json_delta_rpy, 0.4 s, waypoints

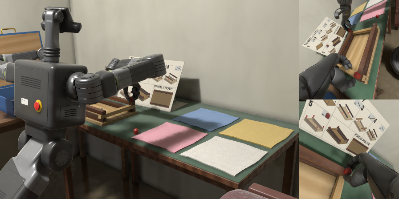R 535 25 851, 0 -1 -100, 98 -17 1, 13, tips 16 31 124, 24 62 125, 6 57 123, -10 43 56, -22 41 51. L 353 360 905, 0 0 -100, -71 71 0, 38, tips 15 -20 124, 24 -73 125, 6 -73 125, -10 -41 66, -21 -39 59. Base. Camera -675 -1133 1349, 73 62 -29, 64 -77 -3

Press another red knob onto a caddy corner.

{"right": {"position": {"x": 0.1, "y": 0.3, "z": 1.5}, "rotation": {"roll": 0.1, "pitch": 0.3, "yaw": 0.0}, "grip": 0.00, "thumb": {"thumb_x": 0.1, "thumb_y": 1.2, "thumb_z": 0.0}, "index": {"index_x": 0.1, "index_y": 0.3, "index_z": 1.2}, "middle": {"middle_x": 0.0, "middle_y": -0.8, "middle_z": 0.6}, "ring": {"ring_x": -0.1, "ring_y": 0.2, "ring_z": -0.4}, "little": {"little_x": 0.4, "little_y": 0.0, "little_z": 0.1}}, "left": {"position": {"x": 0.4, "y": -0.2, "z": -0.3}, "thumb": {"thumb_x": 0.1, "thumb_y": 0.6, "thumb_z": 0.0}, "index": {"index_x": 0.7, "index_y": -0.2, "index_z": 0.1}, "middle": {"middle_x": -0.5, "middle_y": -0.5, "middle_z": 0.0}, "ring": {"ring_x": -0.1, "ring_y": 0.0, "ring_z": -0.4}, "little": {"little_x": 0.1, "little_y": 0.4, "little_z": -0.2}}, "base": {"forward": -0.1, "left": 0.0, "turn_left": 0.0}}
